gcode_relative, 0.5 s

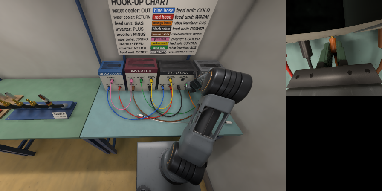R 564 -220 62, 51 -1 -86, -1 -100 0, 14. Base. Camera 17 164 628, 65 -2 -76, -3 -100 0

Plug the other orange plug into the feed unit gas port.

G91 G1 X14.3 Y-0.1 Z2.0 A0.0 B2.3 C0.0 S0.2
